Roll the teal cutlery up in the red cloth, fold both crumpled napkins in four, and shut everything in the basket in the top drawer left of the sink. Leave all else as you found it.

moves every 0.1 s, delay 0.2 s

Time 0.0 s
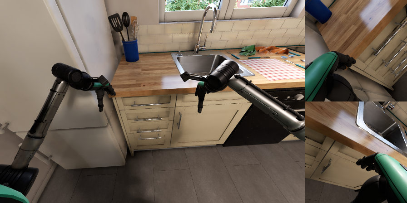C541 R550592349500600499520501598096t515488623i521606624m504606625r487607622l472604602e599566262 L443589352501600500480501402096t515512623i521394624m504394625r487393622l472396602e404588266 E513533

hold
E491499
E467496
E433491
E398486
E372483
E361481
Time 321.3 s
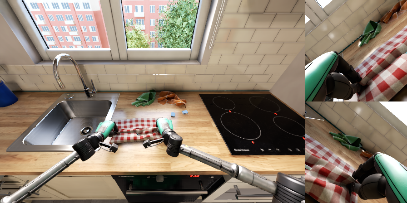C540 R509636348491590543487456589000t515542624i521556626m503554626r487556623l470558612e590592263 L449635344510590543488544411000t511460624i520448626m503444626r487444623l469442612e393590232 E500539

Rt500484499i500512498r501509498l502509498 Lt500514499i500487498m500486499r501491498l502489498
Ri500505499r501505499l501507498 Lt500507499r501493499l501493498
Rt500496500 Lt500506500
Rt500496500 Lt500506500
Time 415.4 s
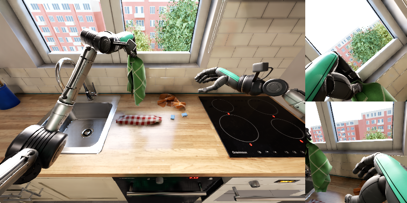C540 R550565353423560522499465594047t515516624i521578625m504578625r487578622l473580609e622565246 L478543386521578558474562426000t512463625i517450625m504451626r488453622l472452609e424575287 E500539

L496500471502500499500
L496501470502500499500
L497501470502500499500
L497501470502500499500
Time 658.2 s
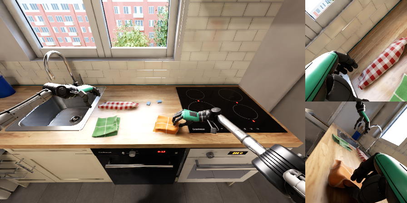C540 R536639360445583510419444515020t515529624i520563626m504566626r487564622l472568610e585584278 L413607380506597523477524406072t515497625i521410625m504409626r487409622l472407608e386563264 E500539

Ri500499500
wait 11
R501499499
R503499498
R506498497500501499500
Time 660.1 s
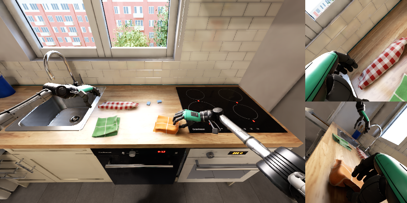C540 R538639359446584511418445516029t515524624i521569625m504569625r487570621l473571609e588584276 L413607380506597523477524406072t515497625i521410625m504409626r487409622l472407608e386563264 E500539

R509489494499505497500
R507487495499506496500
R506484496498508496500
R503481498498509496500
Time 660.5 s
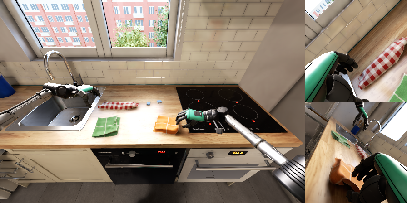C540 R542635357451586513416449521029t515524624i521569625m504569625r487570621l473571609e595583270 L413607380506597523477524406072t515497625i521410625m504409626r487409622l472407608e386563264 E500539

R501479499498511496500
R499477501498512496500e521484490
R498477501498513496500
R497477501499512497500
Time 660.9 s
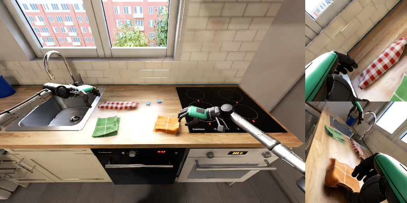C540 R544628357458590516417455533029t515524624i521569625m504569625r487570621l473571609e604580265 L413607380506597523477524406072t515497625i521410625m504409626r487409622l472407608e386563264 E500539

R497480500499510497500
R498485500499508498500
R499490501499505499500
R500495500
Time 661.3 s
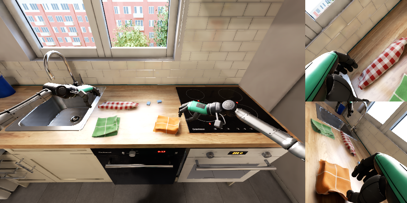C540 R543620357466592521422461548029t515524624i521569625m504569625r487570621l473571609e611573262 L413607380506597523477524406072t515497625i521410625m504409626r487409622l472407608e386563264 E500539

R500498501500501499500
hold
R500500500500500500500
hold
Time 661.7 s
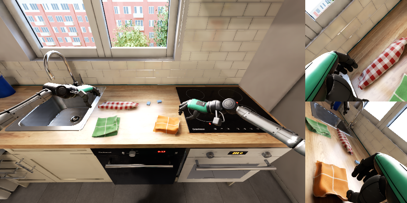C540 R543617357469593521423462552029t515524624i521569625m504569625r487570621l473571609e612571261 L413607380506597523477524406072t515497625i521410625m504409626r487409622l472407608e386563264 E500539

hold
R500501500500499499500
R500502500499498497500
R499504501498496494500
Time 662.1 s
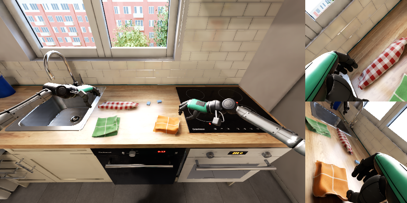C540 R543617357469593521423462552029t515524624i521569625m504569625r487570621l473571609e612571261 L413607380506597523477524406072t515497625i521410625m504409626r487409622l472407608e386563264 E500539

R499505501496494492500
R498507501496492490500
R498507502496491490500
R497508501496491489500
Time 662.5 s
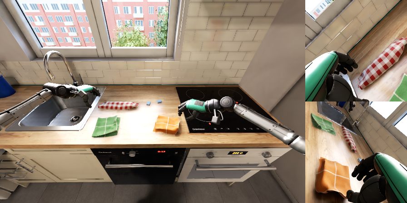C540 R543619358474595517418469549029t515524624i521569625m504569625r487570621l473571609e610571264 L413607380506597523477524406072t515497625i521410625m504409626r487409622l472407608e386563264 E500539

R498507501495491489500
R498507501495491489500
R498507501496492489500
R498508501496492489500
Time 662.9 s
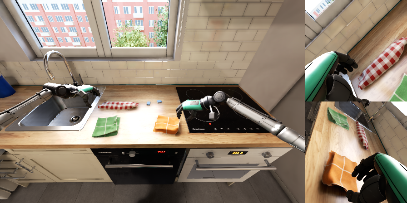C540 R543622358487599509409485539029t515524624i521569625m504569625r487570621l473571609e606570271 L413607380506597523477524406072t515497625i521410625m504409626r487409622l472407608e386563264 E500539

R498508501496491489500
R497508501496491490500
R497509501496492490500
R498511501497494492500
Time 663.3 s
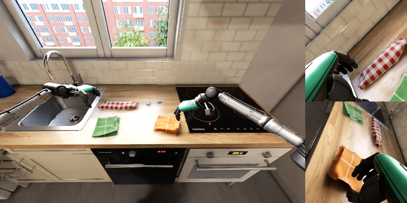C540 R542626358502600502404501528029t515524624i521569625m504569625r487570621l473571609e600569278 L413607380506597523477524406072t515497625i521410625m504409626r487409622l472407608e386563264 E500539

R499512501498496494500
R500515500499498497500
R500516500
R501517499
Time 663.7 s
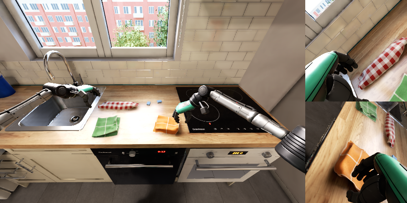C540 R542630358513599498403513519029t515524624i521569625m504569625r487570621l473571609e594568283 L413607380506597523477524406072t515497625i521410625m504409626r487409622l472407608e386563264 E500539

R501516499500500500500
R501515500e497502501
R500514500
R500510500
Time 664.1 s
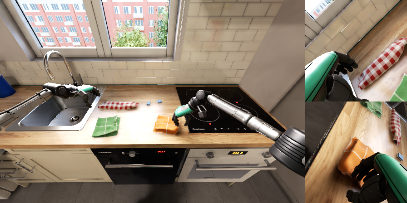C540 R542637358514599498403514518029t515524624i521569625m504569625r487570621l473571609e592571283 L413607380506597523477524406072t515497625i521410625m504409626r487409622l472407608e386563264 E500539

R500507500
hold
hold
hold
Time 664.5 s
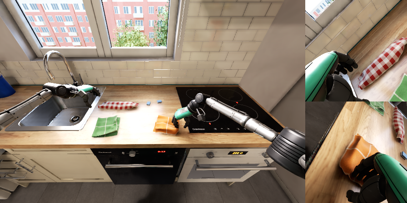C540 R542641358514599498403514518029t515524624i521569625m504569625r487570621l473571609e591572283 L413607380506597523477524406072t515497625i521410625m504409626r487409622l472407608e386563264 E500539

hold
R500500500
R500501500
R500502500
R500502500
R500503500
